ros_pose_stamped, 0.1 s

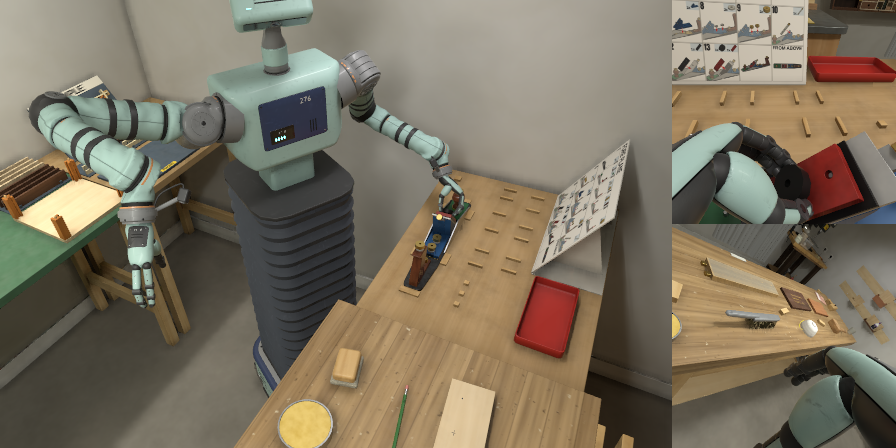R 395 -465 421, 0 0 -100, 87 -50 0, 81, tips 13 -10 103, 18 89 104, 3 90 105. L 215 431 74, 35 -61 -71, -69 -68 24, 26, tips 13 -19 104, 20 -57 105, 5 -56 105. Base. Camera 1144 -491 1081, -68 37 -63, 51 86 -5
right_pose: {position: {x: 0.3951, y: -0.4646, z: 0.4210}, orientation: {x: -0.865, y: -0.502, z: -0.003, w: 0.000}}
right_gripper: {position: 0.0806}
right_thumb: {thumb_x: 0.0126, thumb_y: -0.0104, thumb_z: 0.1033}
right_index: {index_x: 0.0178, index_y: 0.0890, index_z: 0.1043}
right_middle: {middle_x: 0.0034, middle_y: 0.0896, middle_z: 0.1053}
left_pose: {position: {x: 0.2145, y: 0.4306, z: 0.0745}, orientation: {x: 0.870, y: -0.315, z: 0.291, w: 0.245}}
left_gripper: {position: 0.0256}
left_thumb: {thumb_x: 0.0129, thumb_y: -0.0186, thumb_z: 0.1041}
left_index: {index_x: 0.0198, index_y: -0.0572, index_z: 0.1052}
left_middle: {middle_x: 0.0053, middle_y: -0.0565, middle_z: 0.1049}
base: {forward: 0.0000, left: 0.0000, turn_left: 0.000}

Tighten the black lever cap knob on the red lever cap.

right_pose: {position: {x: 0.3955, y: -0.4649, z: 0.4208}, orientation: {x: -0.865, y: -0.502, z: -0.003, w: 0.001}}
left_pose: {position: {x: 0.2138, y: 0.4313, z: 0.0733}, orientation: {x: 0.785, y: -0.489, z: 0.338, w: 0.176}}
left_gripper: {position: 0.0097}
left_thumb: {thumb_x: 0.0138, thumb_y: -0.0353, thumb_z: 0.1003}
left_index: {index_x: 0.0189, index_y: -0.0463, index_z: 0.1024}
left_middle: {middle_x: 0.0052, middle_y: -0.0478, middle_z: 0.1022}
